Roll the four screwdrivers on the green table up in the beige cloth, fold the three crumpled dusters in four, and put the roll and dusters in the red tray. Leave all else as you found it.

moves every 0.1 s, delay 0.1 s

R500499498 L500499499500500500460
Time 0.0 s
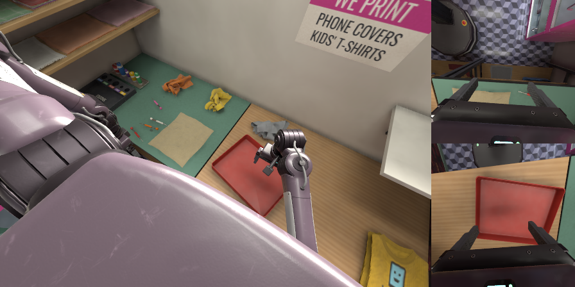C559 R553660315500600500417500556110e551620226 L400677344500600500417500556110e399537314 E535559

L500498501500502500460
L501498505500506500460
L501497509500510500500
L501496512500513500500
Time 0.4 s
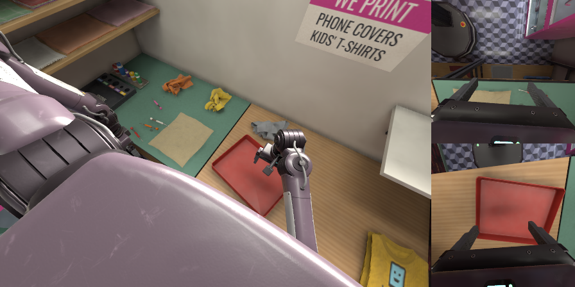C559 R553660315500600500417500556110e551620226 L400677346500600500421500562109e399538314 E535559

L501496514501515500460
L501496514500516500460
L500496514500516500471
L500496514500515500500
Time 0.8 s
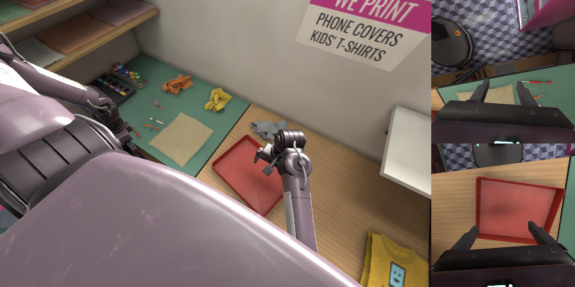C559 R553660315500600500417500556110e551620225 L400676353500600500438501578053e399540314 E535559

L501496514500515500500
L501496515501516500500
L501496515501516500500
L501496515500515500500
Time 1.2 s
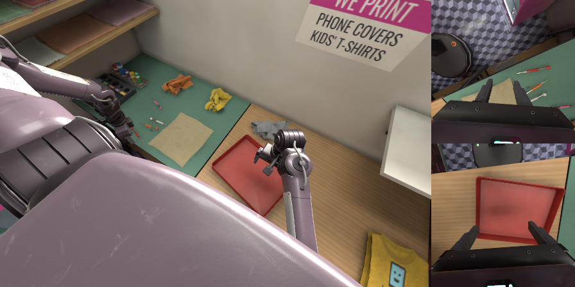C559 R553660315500600500417500556110e551620225 L400674360500600500458500591045e399543314 E535559

L501495515500515500500
L501495514500516501500
L501496514501516501500
L501496514501516500500
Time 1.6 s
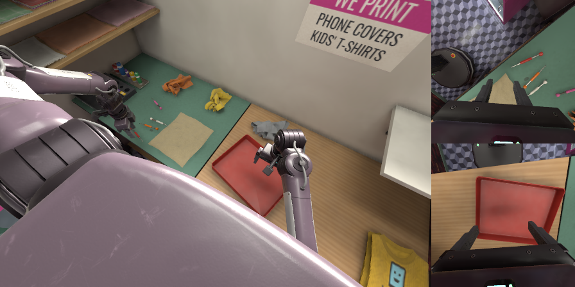C559 R553660315500600500417500556110e551620225 L401673368500600500481500598045e398550313 E535559

L501495514500516500500
L501495513500515500500
L501496514500515500500
L501496514500516500500
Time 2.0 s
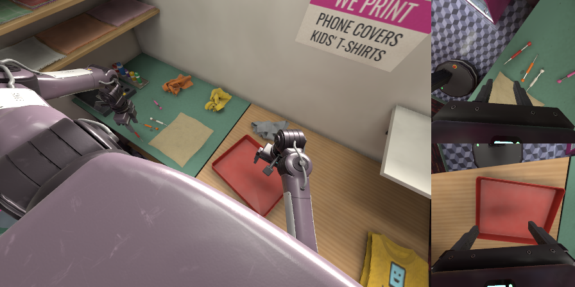C559 R553660315500600500417500556110e551620225 L401672375500600500505500600045e399559312 E535559

L501496513500516500500
L501495514501516501500
L501495514501516501500
L501495514500515500500
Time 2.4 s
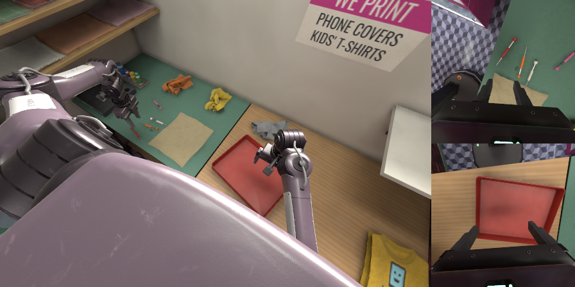C559 R553660315500600500417500556110e551620225 L401670382500600500530500595045e403566315 E535559

L501496514500515500500
L501496514500516500500
L501496510500513500500
L502497506501509500500
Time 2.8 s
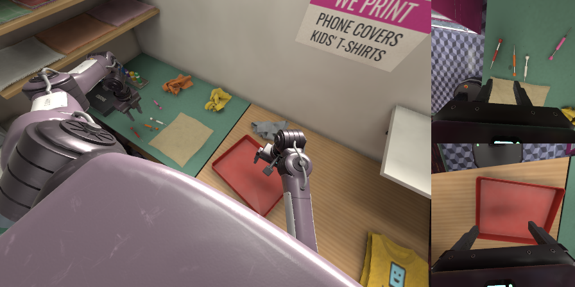C559 R553660315500600500417500556110e551620225 L401669389500600499551500586045e411571321 E535559

L500498502
hold
L500498496500501500500
hold
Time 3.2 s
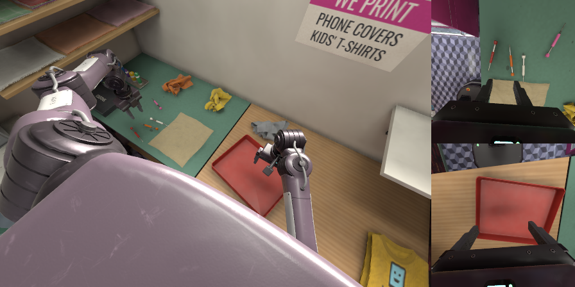C559 R553660315500600500417500556110e550620225 L401669391500600500556500583045e414572323 E535559

hold
R502500499 L502498497
R503500497 L504498496 B500503500
R505499495 L505498494 B500506500
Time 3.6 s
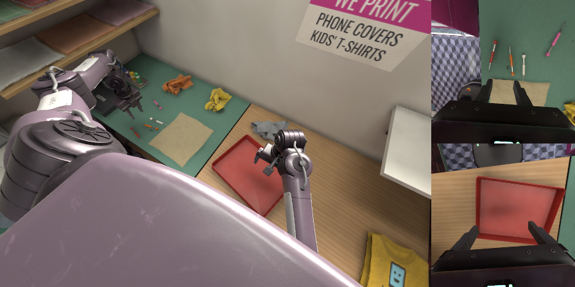C559 R554660315500600500417500556110e551620225 L401669391500600500557500582045e414571323 E535559

R506499494 L506499492 B500508500
R507499494 L508500492 B500510500
R509500492 L510499491 B500512500
R511500491 L511498490 B500513500
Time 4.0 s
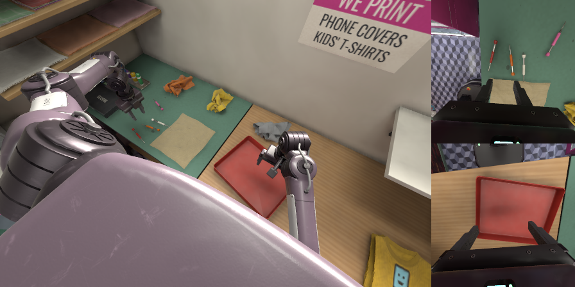C559 R557660313500600500417500556110e551620223 L404669389500600500557500582045e411571321 E535559

R512499490 L512498489 B500514500
R513499490 L513498489 B500515500
R512500490 L513499490 B500514500
R511500490 L511499491 B500514500
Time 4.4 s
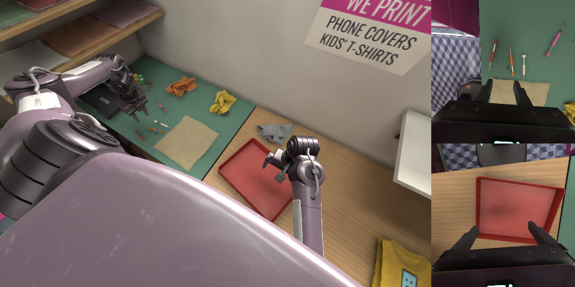C559 R562660310500600500417500556110e552621220 L410669385500600500557500582045e407568318 E535559

R511499491 L511498490 B500513500
R510499492 L510498490 B500512500
R508500493 L508499492 B500510500
R507500494 L506498494 B500508500
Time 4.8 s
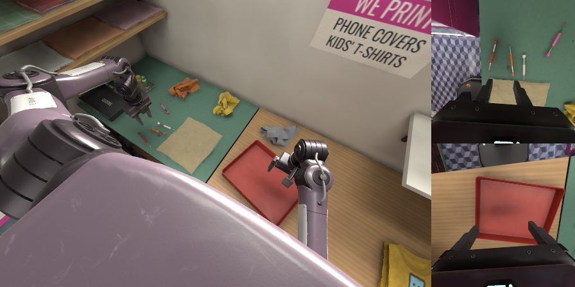C559 R566660306500600500417500556110e552621218 L414669382500600500557500582045e404566316 E535559

R505499495 L504498495 B500505500
L503498496
L502498497
hold
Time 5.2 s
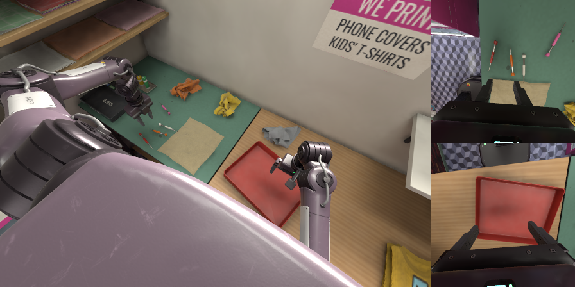C559 R568660305500600500417500556110e552622217 L416669381500600500557500582045e403565316 E535559

hold
hold
hold
R501499498 L501499497 B500501500
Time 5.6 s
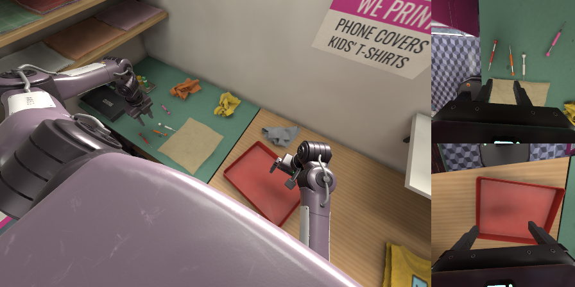C559 R568660305500600500417500556110e551622217 L416669381500600500557500582045e403565316 E535559

R504499496 L504498495 B500504500
R507500494 L506498494 B500507500
R507500494 L507499494 B500509500
R505499495 L505500494 B500508500
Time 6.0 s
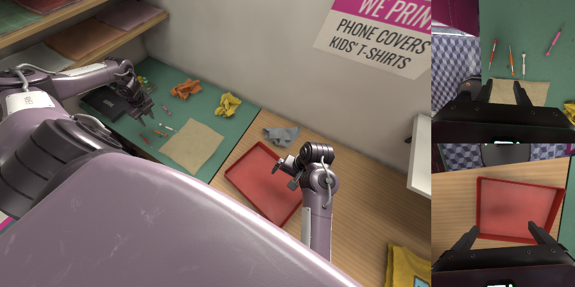C559 R570660304500600500417500556110e551622217 L417669380500600500557500582045e402565316 E535559

R503499496 L503499496 B500505500
hold
hold
hold
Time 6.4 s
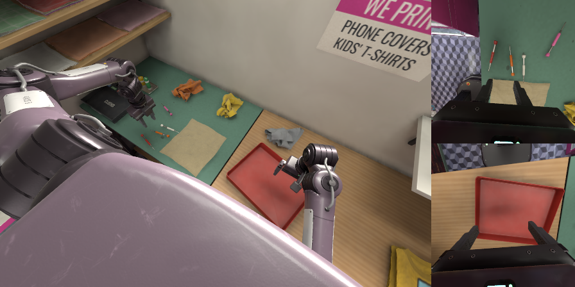C560 R572660303500600500417500556110e552622215 L420669378501600500557500582045e403564315 E535559

hold
hold
hold
hold
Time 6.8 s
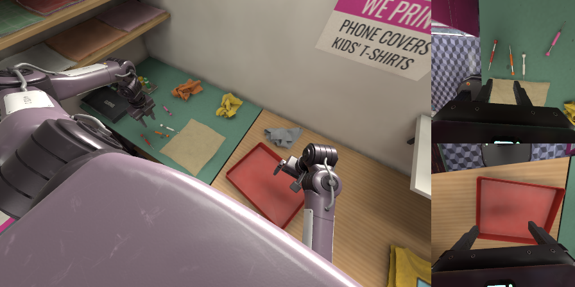C559 R571660303500600500417500556110e551622216 L419669379500600500557500582045e402564315 E535559

Re496499504
hold
Re493499506
R501500497 L501498497
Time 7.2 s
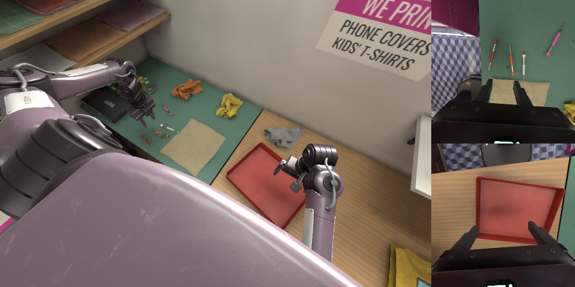C559 R571660303500600500417500556110e550622216 L419669379500600500557500582045e402564315 E535559

R504500494500498500500e493499504 L508499493
R508499490500495500500e493499502 L518499487
R511499487500492500500e494500500 L528499481
R510500489500494500500 L533498478
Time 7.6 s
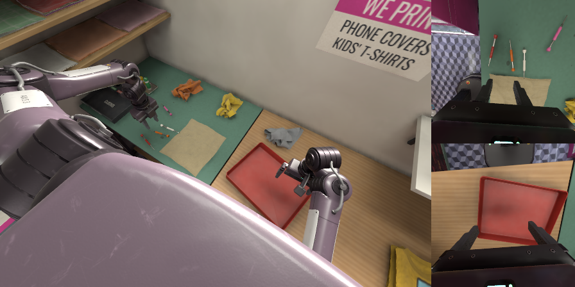C559 R574660300500600500415500552110e547621217 L425669375500600500557500582045e401563315 E535559

L523498483
hold
hold
R499499499
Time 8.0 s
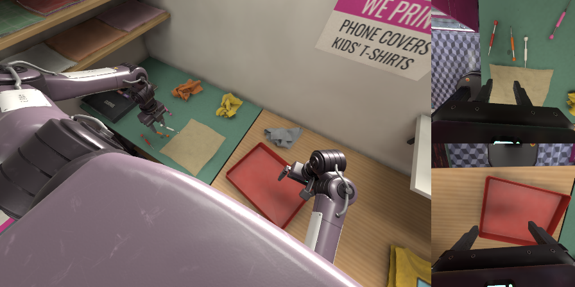C559 R575660299500600500413500549110e545622217 L432668371500600500557500582045e400562315 E535559

hold
hold
R501499497 L501498497
R501499496 L501497496
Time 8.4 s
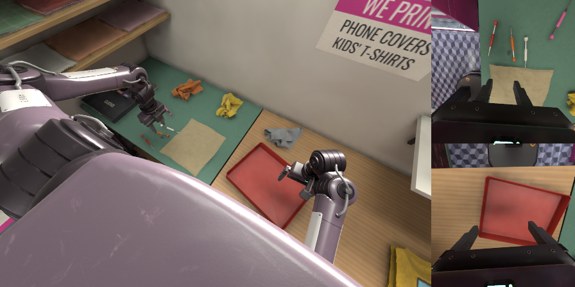C559 R575660299500600500413500549110e545621217 L432668370500600500557500582045e401562314 E535559

L501498497
hold
hold
hold
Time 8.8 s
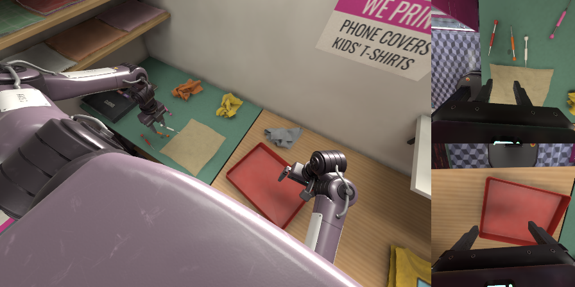C559 R575660298500600500413500549110e545622216 L433668370500600500557500582045e400561314 E535559

hold
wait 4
L509497492
L520496485
L529495479
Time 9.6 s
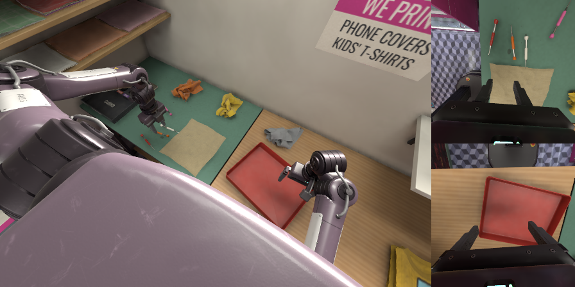C559 R575660298500600500413500549110e545622216 L434668369500600500557500582045e400561314 E535559

L536494475
L539493473
L539494473
L538494474
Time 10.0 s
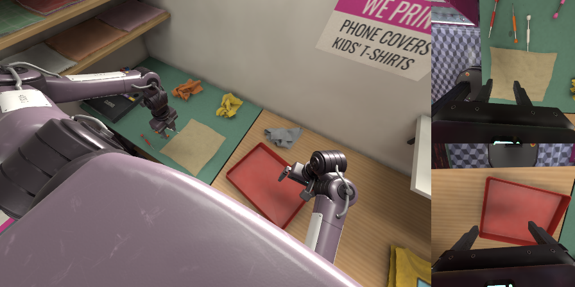C559 R575660298500600500413500549110e545622216 L449666359500600500557500582045e401563315 E535559

L539494474
L539494473
L539494473e517522507
L539494473e520517511
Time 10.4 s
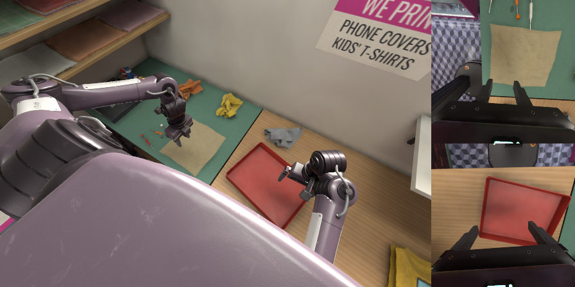C559 R575660298500600500413500549110e545622216 L467664348500600500557500582045e405571316 E535559

L537494475e522512514
L528495481e519506513
L517497488e513502510
L507499493500499500500
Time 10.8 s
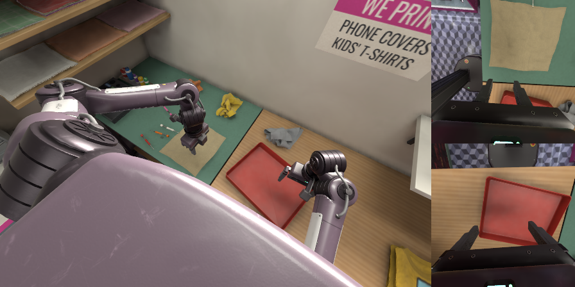C559 R575660298500600500413500549110e545622216 L482661339500600500557500582045e413576321 E535559

hold
hold
hold
hold
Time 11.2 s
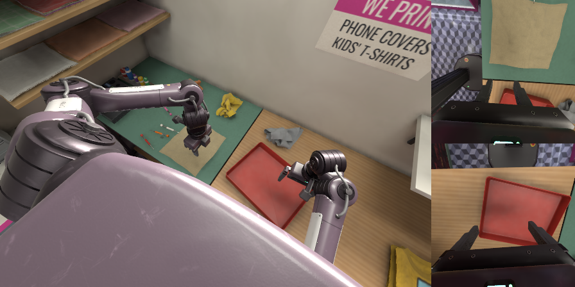C559 R575660298500600500413500549110e545622216 L484661337500600500556500583045e414576322 E535559

hold
hold
L500500499
hold
hold
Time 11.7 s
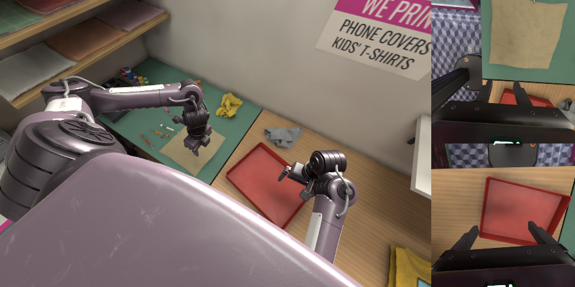C559 R575660298500600500413500549110e545622216 L484661337500600500556500583045e414576322 E535559

hold
B500502500
B500509500
B500520500
R498499500 B500530500
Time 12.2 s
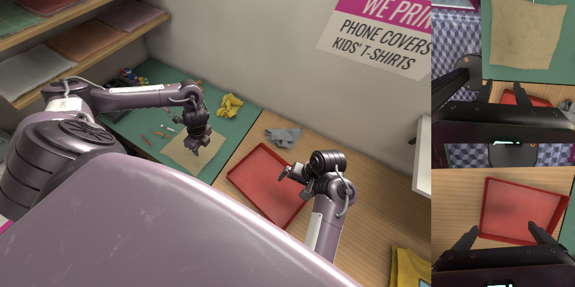C559 R574660299500600500413500549110e544622217 L483661338500600500556500583045e413576323 E535559

B500538500
B500545500
B500550500
B500552500
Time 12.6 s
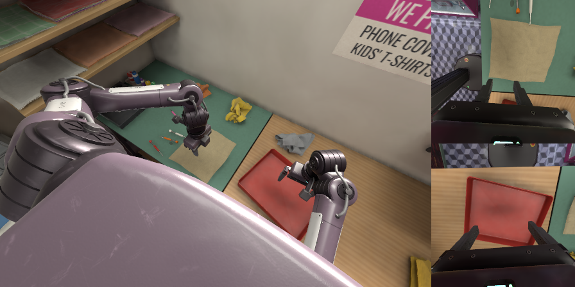C559 R575660298500600500413500549110e547622215 L483661337500600500556500583045e416576321 E535559

B500551500
B500549500
B500545501
B500540500
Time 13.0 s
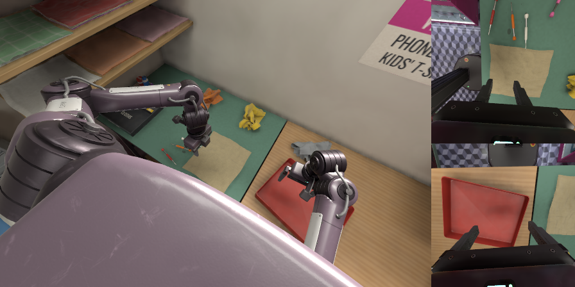C559 R575660298500600499413500549110e547622215 L484661337500600500556500583045e417576320 E535559

B500532500
B500523500
B500513500
hold
